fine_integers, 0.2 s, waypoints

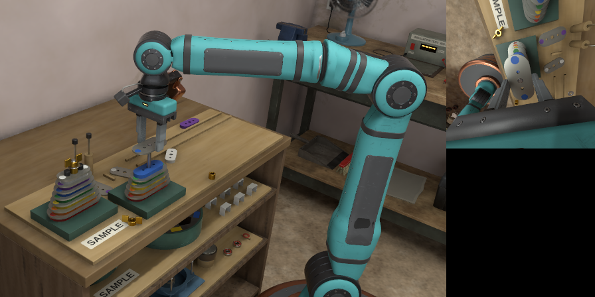R 460 342 172, 0 0 -100, 99 11 0, 46. Camera -362 1136 772, 53 -71 -47, -76 -64 10
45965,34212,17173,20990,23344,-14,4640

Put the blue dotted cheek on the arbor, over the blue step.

45965,34212,15773,20990,23345,-11,3835
